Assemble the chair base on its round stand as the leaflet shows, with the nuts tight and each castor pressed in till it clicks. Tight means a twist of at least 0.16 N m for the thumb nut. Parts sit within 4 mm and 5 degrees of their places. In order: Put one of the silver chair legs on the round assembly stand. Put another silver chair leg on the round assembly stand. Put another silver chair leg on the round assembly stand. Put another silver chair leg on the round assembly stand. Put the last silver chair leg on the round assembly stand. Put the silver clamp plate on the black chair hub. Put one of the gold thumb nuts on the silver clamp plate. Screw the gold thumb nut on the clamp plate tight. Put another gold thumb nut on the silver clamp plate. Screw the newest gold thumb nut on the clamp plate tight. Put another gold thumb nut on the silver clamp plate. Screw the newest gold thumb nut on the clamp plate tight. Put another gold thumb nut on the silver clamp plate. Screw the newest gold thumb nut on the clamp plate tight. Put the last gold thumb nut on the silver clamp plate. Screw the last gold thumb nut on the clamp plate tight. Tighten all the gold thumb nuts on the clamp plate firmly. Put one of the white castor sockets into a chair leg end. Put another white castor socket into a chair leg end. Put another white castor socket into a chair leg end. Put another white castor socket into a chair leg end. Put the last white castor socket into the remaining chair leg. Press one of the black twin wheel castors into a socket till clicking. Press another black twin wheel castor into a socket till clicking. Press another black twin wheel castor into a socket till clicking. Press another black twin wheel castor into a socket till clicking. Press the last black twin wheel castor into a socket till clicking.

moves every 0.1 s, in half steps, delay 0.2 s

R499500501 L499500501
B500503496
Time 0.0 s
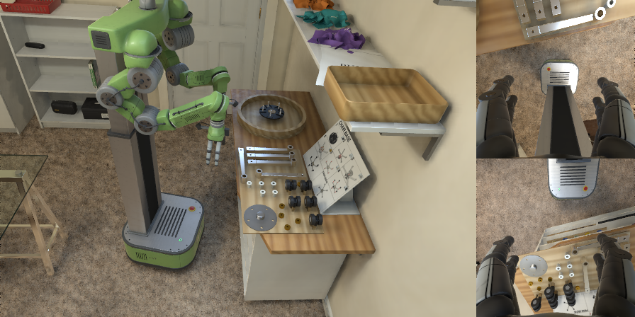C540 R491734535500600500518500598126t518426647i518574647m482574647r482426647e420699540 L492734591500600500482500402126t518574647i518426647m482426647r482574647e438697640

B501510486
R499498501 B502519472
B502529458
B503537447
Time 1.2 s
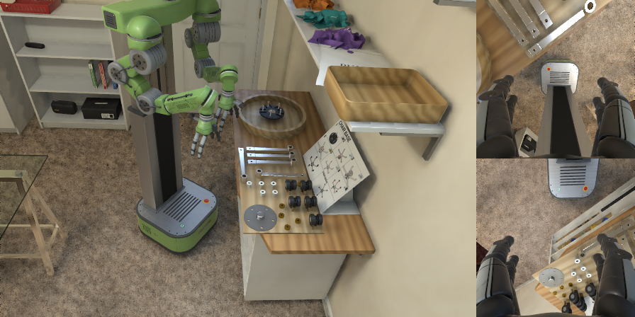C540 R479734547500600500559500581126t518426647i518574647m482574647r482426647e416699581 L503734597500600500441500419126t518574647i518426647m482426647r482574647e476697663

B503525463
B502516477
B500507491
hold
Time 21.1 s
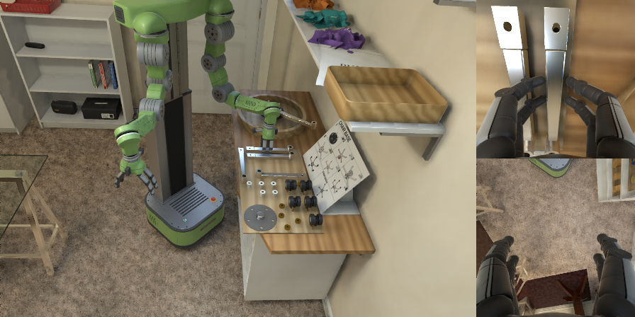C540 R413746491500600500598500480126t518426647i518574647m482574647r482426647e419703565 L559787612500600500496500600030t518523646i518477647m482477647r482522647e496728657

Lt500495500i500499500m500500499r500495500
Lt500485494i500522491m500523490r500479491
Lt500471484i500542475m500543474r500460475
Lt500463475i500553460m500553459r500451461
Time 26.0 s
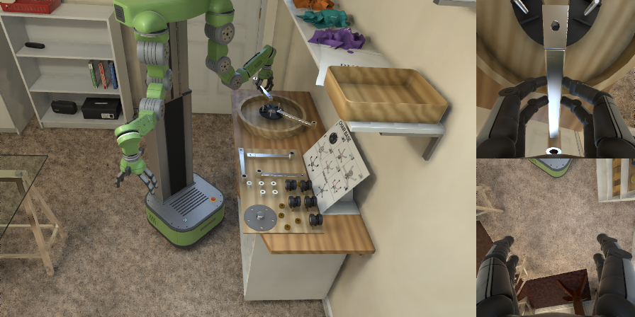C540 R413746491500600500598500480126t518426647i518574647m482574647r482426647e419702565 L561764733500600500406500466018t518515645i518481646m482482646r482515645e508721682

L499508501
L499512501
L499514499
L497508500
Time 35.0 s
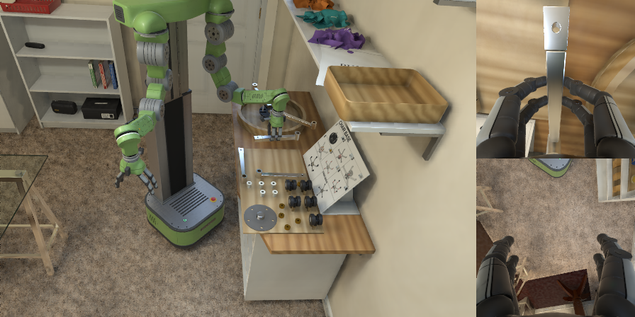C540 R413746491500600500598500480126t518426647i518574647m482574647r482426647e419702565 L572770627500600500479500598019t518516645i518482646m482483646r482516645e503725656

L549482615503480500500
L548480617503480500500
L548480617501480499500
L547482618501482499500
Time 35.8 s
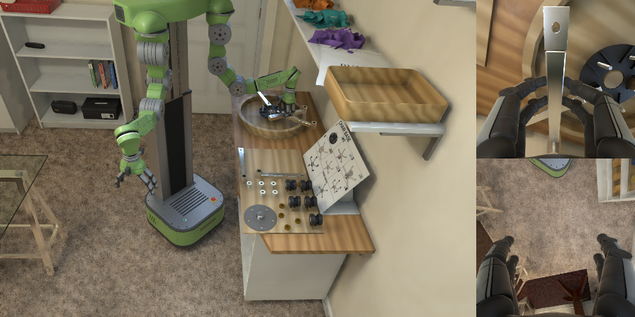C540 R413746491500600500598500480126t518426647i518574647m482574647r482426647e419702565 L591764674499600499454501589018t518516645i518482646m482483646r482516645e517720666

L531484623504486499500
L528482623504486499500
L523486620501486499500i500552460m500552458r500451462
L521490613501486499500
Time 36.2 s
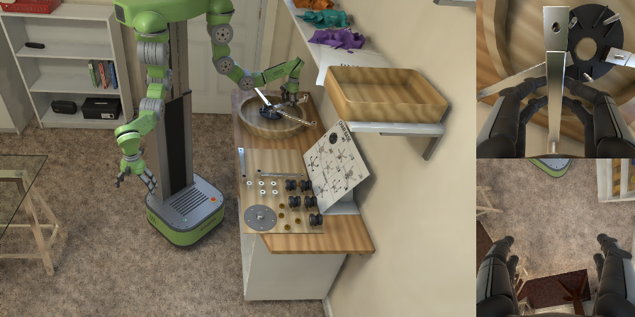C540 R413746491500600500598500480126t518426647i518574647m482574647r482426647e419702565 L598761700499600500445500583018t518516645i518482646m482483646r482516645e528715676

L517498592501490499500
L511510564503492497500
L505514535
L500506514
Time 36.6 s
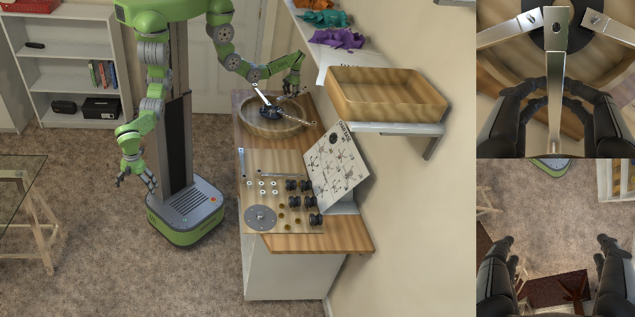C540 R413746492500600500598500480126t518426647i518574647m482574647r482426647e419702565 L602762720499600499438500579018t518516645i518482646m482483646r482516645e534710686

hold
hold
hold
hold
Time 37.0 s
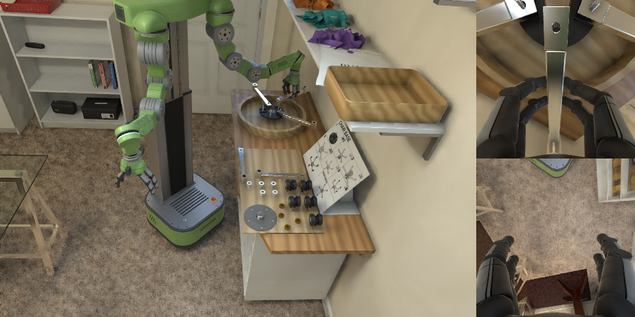C540 R413746491500600500598500480126t518426647i518574647m482574647r482426647e419702565 L603764721500600500438500578018t518516645i518482646m482483646r482516645e535710687

hold
hold
hold
L496494499
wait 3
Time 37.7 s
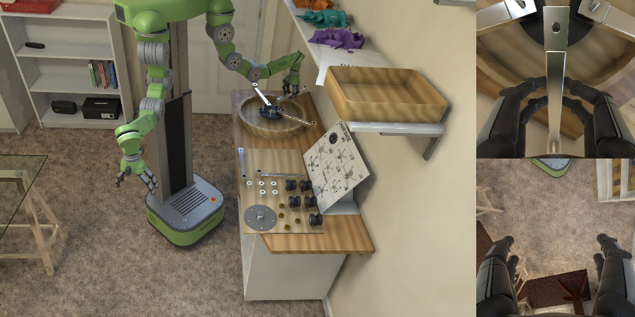C540 R413746491500600500598500480126t518426647i518574647m482574647r482426647e419702565 L603764721500600500438500578018t518516645i518482646m482483646r482516645e534710687

L499500501
L499504501499502499500
L499506501
L499506499
L497510500
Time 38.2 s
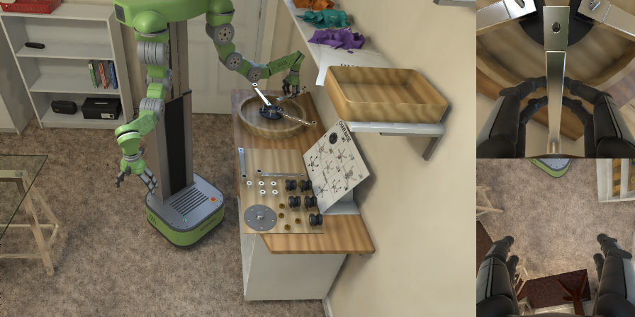C540 R413746491500600500598500480126t518426647i518574647m482574647r482426647e419702565 L603765722500600500439500579018t518516645i518482646m482483646r482516645e535710687

L497512500
L497506500
hold
hold
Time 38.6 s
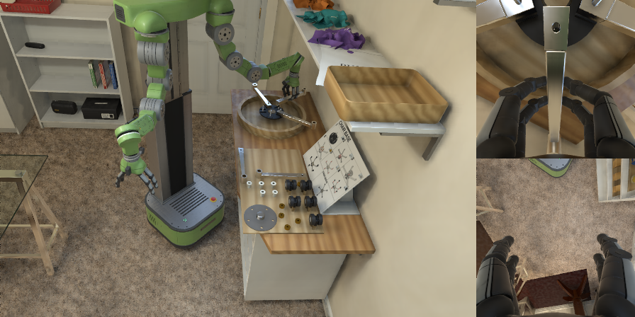C540 R413746491500600500598500480126t518426647i518574647m482574647r482426647e419702565 L603768722500600499439500579018t518516645i518482646m482483646r482516645e534710687

L497518500
L497538500
L497538497
L499526499
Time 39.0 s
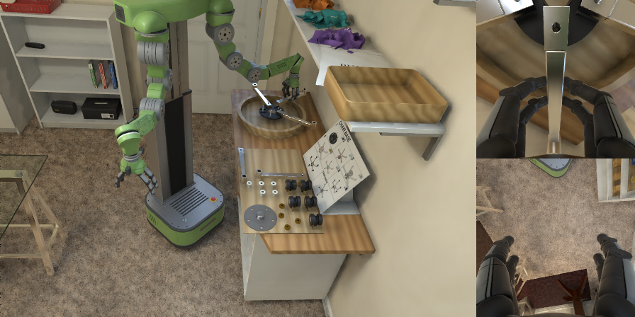C540 R413746491500600500598500480126t518426647i518574647m482574647r482426647e419702565 L603771722500600499439500579018t518516645i518482646m482483646r482516645e534711687

L497514500
hold
hold
hold
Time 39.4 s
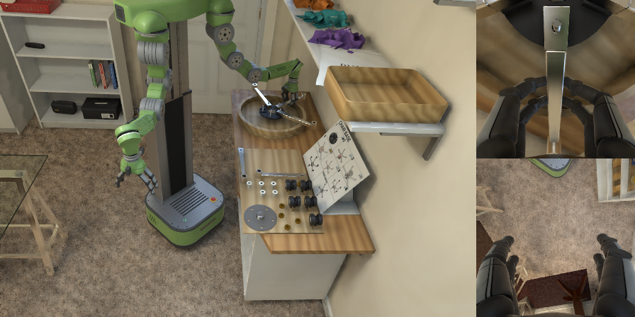C540 R413746491500600500598500480126t518426647i518574647m482574647r482426647e419702565 L603777722500600500439500579018t518516645i518482646m482483646r482516645e534712687

hold
Lt500480491i500531485m500532484r500471486
Lt500499500i500501500m500501500r500499500
L497494500t500501500i500499500m500499500r500501500
L497490500t500501500i500499500m500499500r500501500
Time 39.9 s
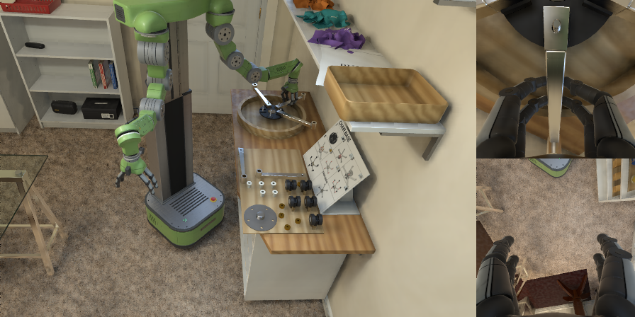C540 R413746491500600500598500480126t518426647i518574647m482574647r482426647e419702565 L603777721500600500439500579019t518517645i518481646m482482646r482516646e534712687

L497474500t500501499i500499499m500499499r500501499
L499454496500502500500t500502499i500499499m500499499r500501499
L494440475500508500500t500506500i500495500m500494500r500507500
L488440446500516500500i500495501
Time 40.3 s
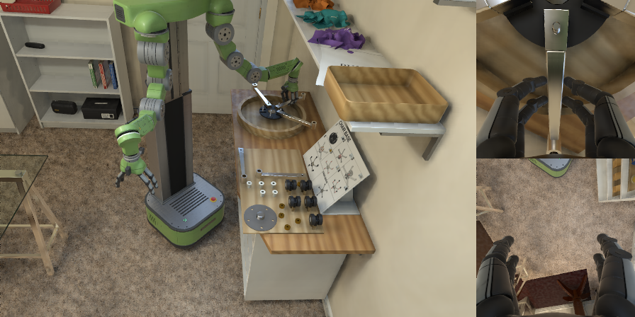C540 R413746491500600500598500480126t518426647i518574647m482574647r482426647e419702565 L603773721500600500439500579024t518519646i518479646m482480646r482519646e534711686

L483462417500524500500t500504501
L480486391499532501500t500502501
L477498380500536503500
L476500379500538503500
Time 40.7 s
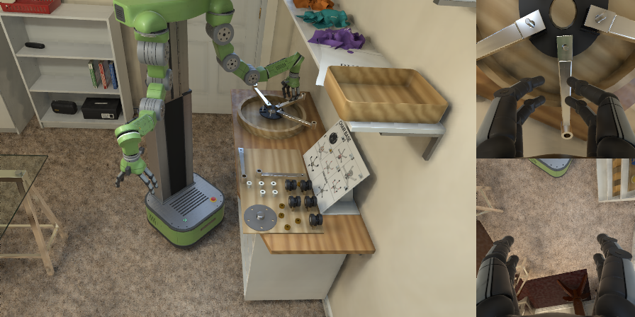C540 R413746491500600500598500480126t518426647i518574647m482574647r482426647e419702565 L601763708501600500450500587034t518525646i518475646m482475646r482525646e529715678

L470502379499540501500
L465502382499540501500
L459500385499540501500
L456500385499542501500
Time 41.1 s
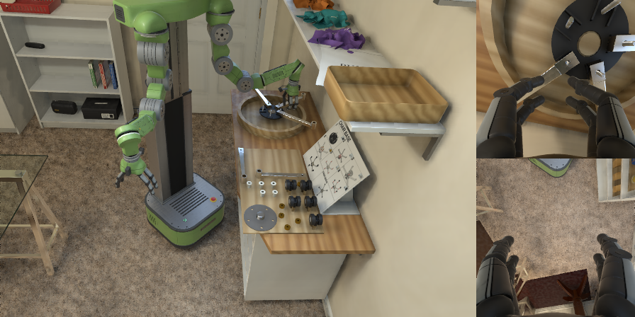C540 R413746491500600500598500480126t518426647i518574647m482574647r482426647e419702565 L595763681501600501477499597035t518526647i518474647m482474646r482525646e520719667

L452502386499544501500
L448502390499546501500
L441500392496546501500
L437500393496548501500e457498484
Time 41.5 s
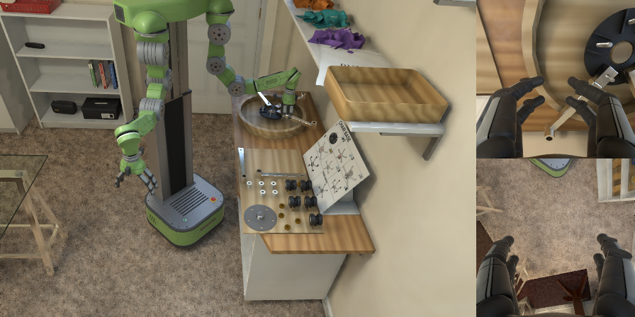C540 R413746491500600500598500480126t518426647i518574647m482574647r482426647e419702565 L586763657501600501509499600035t518526647i518474647m482474646r482526646e510721661

L434502396499550501500
L431502399499552501500
L427502403499554501500
L423500405499554501500
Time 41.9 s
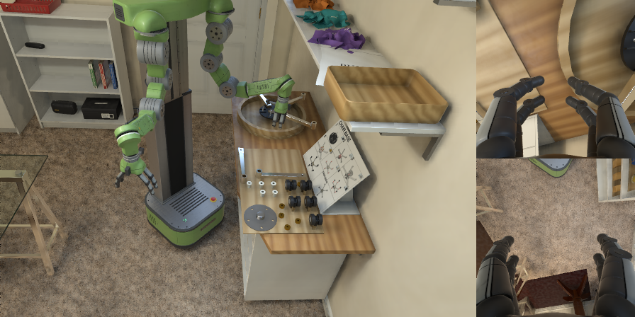C540 R413746491500600500598500480126t518426647i518574647m482574647r482426647e419702565 L571763631501600500548499588035t518526647i518474647m482474646r482526646e501721658

L420502408499554501500
L417500410499556501500
L414500413499558501500
L411502416499558501500
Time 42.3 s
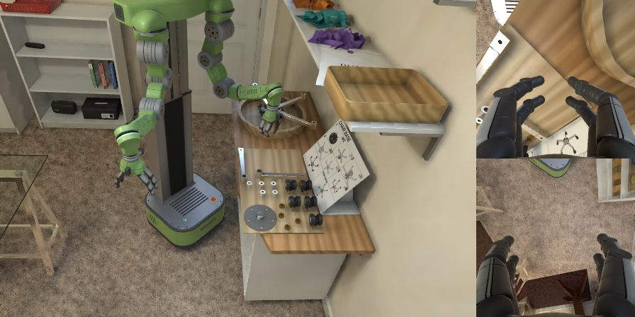C540 R413746491500600500598500480126t518426647i518574647m482574647r482426647e419702565 L556763612501600501575499566035t518526647i518474647m482474646r482526646e496721657

L410502420499556501500
L410506423497554503500
L421522434497548503500
L437540450499538501500
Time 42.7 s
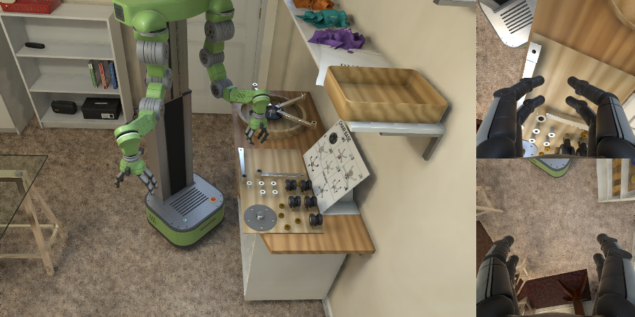C540 R413746491500600500598500480126t518426647i518574647m482574647r482426647e419702565 L537763594501600501596499529035t518526647i518474647m482474646r482526646e494721654

L461550471499524501500
L483548489
L496530499
L499512501
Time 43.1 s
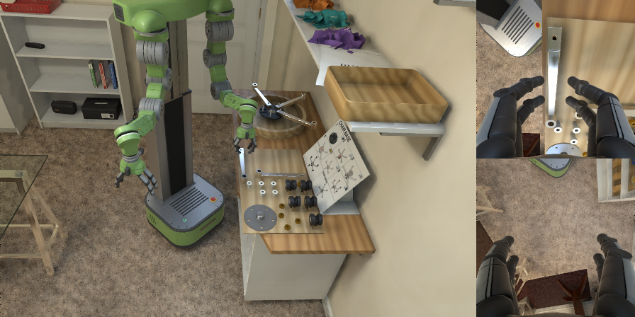C540 R413746491500600500598500480126t518426647i518574647m482574647r482426647e419702565 L526772584500600501600499505035t518526647i518474647m482474646r482526646e493723653

hold
hold
hold
hold
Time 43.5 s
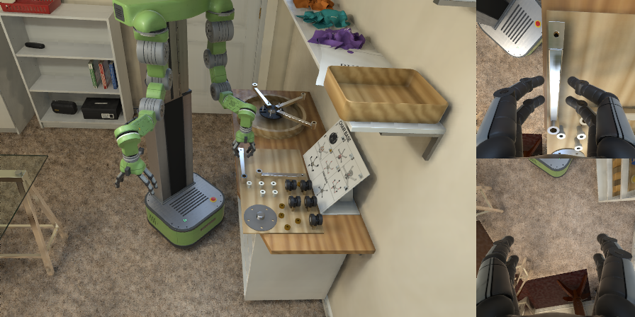C540 R413746491500600500598500480126t518426647i518574647m482574647r482426647e419702565 L526774584500600500600500505035t518526647i518474647m482474646r482526646e493724653

hold
L501500504500502500500
L503500506
L501500504
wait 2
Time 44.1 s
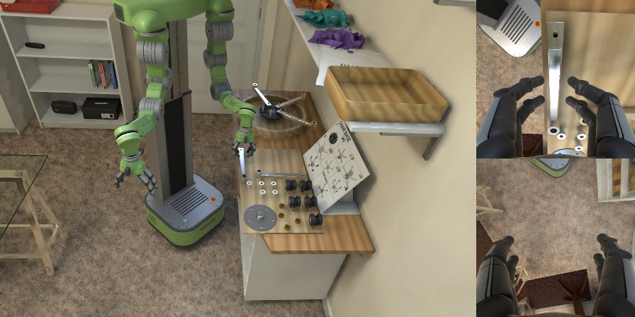C540 R413746491500600500598500480126t518426647i518574647m482574647r482426647e419702565 L526775584500600500600500504035t518526647i518474647m482474646r482526646e493724653

L499518504t500498500i500503500m500502500r500499500
L497538506t500493498i500509498m500509498r500492498
L497546506t500498499i500503499m500503499r500498500
L499544504t500501500i500498500m500499500r500501501
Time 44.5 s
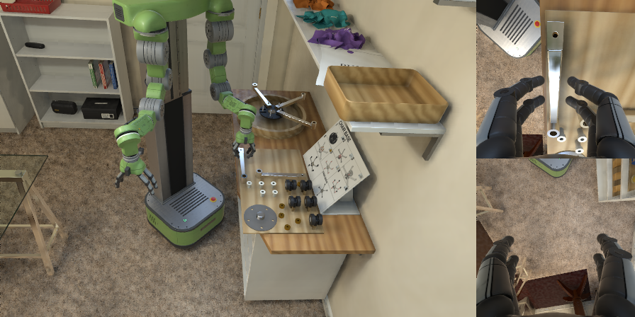C540 R413746491500600500598500480126t518426647i518574647m482574647r482426647e419702565 L526779585500600500600500504031t518524646i518477646m482476646r482524646e492725654

L500538503m500496501
L500528503i500497501r500502501
L500514503
hold
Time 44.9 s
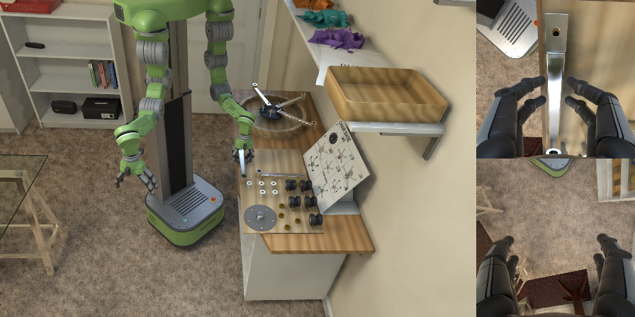C540 R413746491500600500598500480126t518426647i518574647m482574647r482426647e419702565 L526787585500600500600500504032t518524646i518476646m482476646r482524647e492726654

hold
Lt500498500i500503500m500502500r500497500
Lt500492500i500508500m500508500r500495500
Lt500490500i500505500m500510500r500495500
Lt500496500i500505500m500504500r500495500
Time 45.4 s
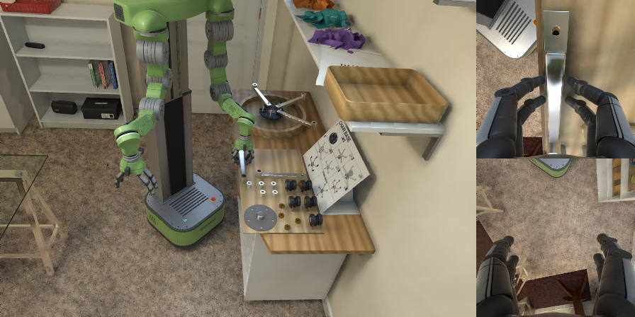C540 R413746491500600500598500480126t518426647i518574647m482574647r482426647e419702565 L526788585500600500600500504028t518522646i518478647m482478646r482522647e492726655

Lt500501500i500499500m500499500r500495500
Lt500498499i500502499m500502499r500499499
Lt500482493i500524490m500525490r500478491
Lt500468483i500544474m500544474r500459474
Lt500459473i500553458m500554457r500449459
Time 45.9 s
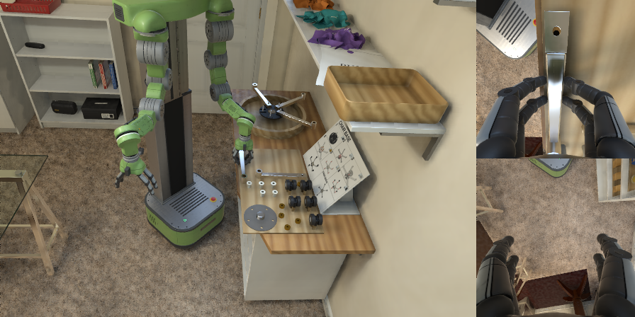C540 R413746491500600500598500480126t518426647i518574647m482574647r482426647e419702565 L526788585500600500600500504024t518519647i518479647m482480647r482518647e492726655

Lt500461474i500552460m500552459r500450461
Lt500462475i500551462m500551461r500452463
Lt500463476i500550463m500550462r500452464
L499494501
L499478501
L500458500
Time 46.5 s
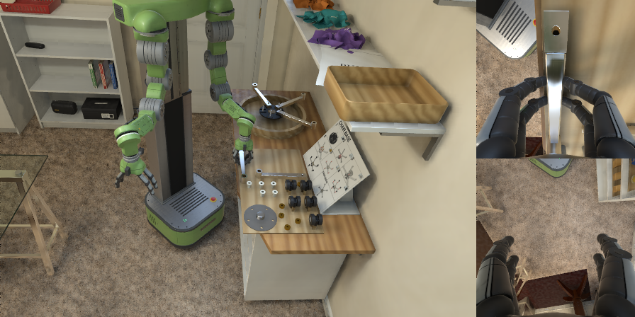C540 R413746491500600500598500480126t518426647i518574647m482574647r482426647e419702565 L526788585500600500600500504019t519516646i518481646m482482646r482516645e492726655

L501434501
L500416503
L500424503
L499444501
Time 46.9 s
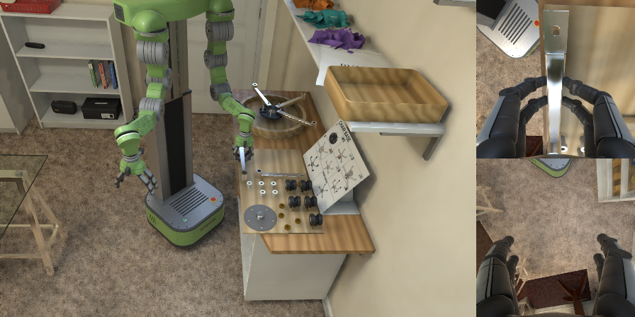C540 R413746491500600500598500480126t518426647i518574647m482574647r482426647e419702565 L526778585500600500600500504019t519516646i518481646m482482646r482516645e492724654

L499470501i500551462m500551461
L501488501
hold
hold
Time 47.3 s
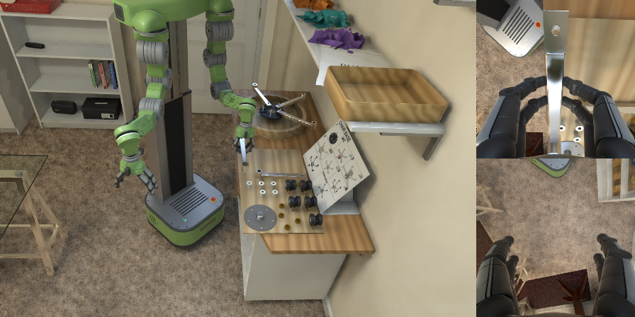C540 R413746491500600500598500480126t518426647i518574647m482574647r482426647e419702565 L525768585500600500600500504019t519516646i518481646m482482646r482516645e493722653

hold
B497504500
B491510500
B484517500
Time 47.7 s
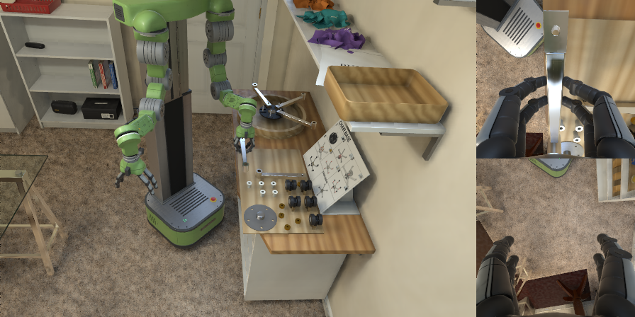C540 R413746491500600500598500480126t518426647i518574647m482574647r482426647e419702566 L526768585500600500600500504019t519516646i518481646m482482646r482516645e493722653

B477523500
B471530499
L499496507497500500500 B466536499
L499496504 B462540500
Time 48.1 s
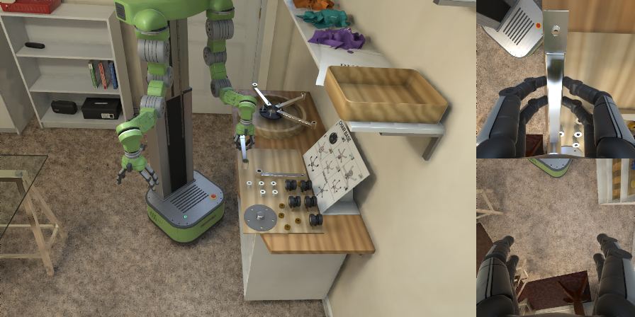C540 R413747502500600501598500480126t518426647i518574647m482574647r482426647e419702580 L526768596500600501600500504019t519516646i518481646m482482646r482516645e492722667

B459543500
B456546499
B454549499
B453550499
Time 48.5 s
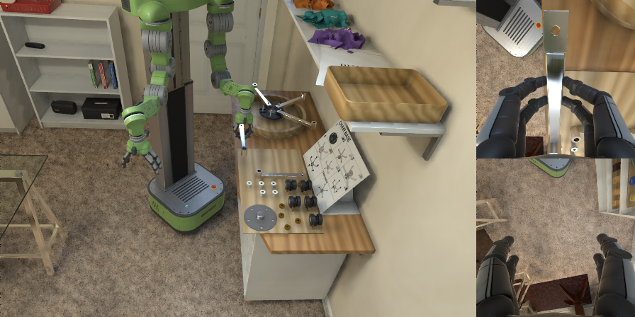C540 R412746527500600500598500480126t518426647i518574647m482574647r482426647e418702606 L525768621500600500600500504019t519516646i518481646m482482646r482516645e492722693

B453550499
B454548499
B456546500
B459543500
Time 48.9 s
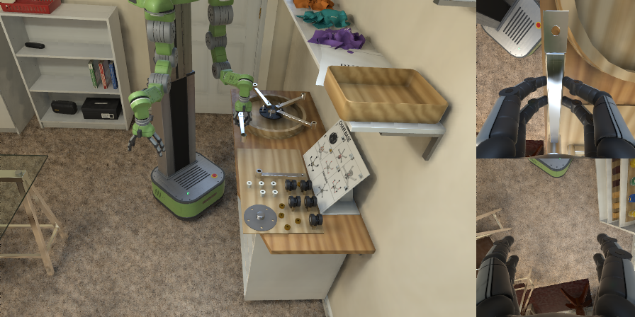C540 R411746561500600500598500479126t518426647i518574647m482574647r482426647e418702635 L525768655500600500600500504019t519516646i518481646m482482646r482516645e492722723

B463540499
B468535499
B473529500
B478522500
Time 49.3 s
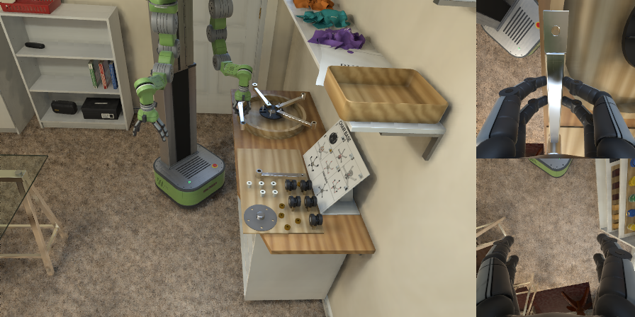C540 R411746586500600500598500479126t518426647i518574647m482574647r482426647e418702659 L524768679500600500600500504019t519516646i518481646m482482646r482516645e492722746

B484516500
B491509500
hold
hold
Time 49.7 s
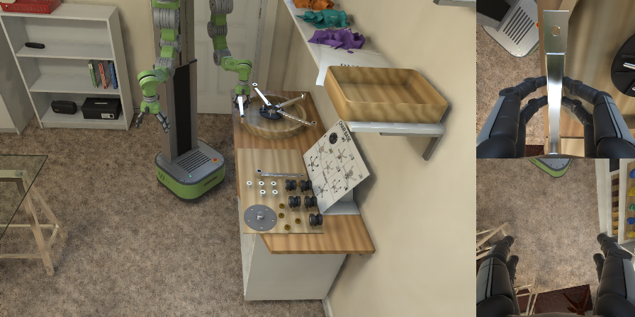C540 R411746596500600500598500479126t518426647i518574647m482574647r482426647e417702670 L524768689500600499600500504019t519516646i518481646m482482646r482516645e492722757

hold
hold
hold
hold
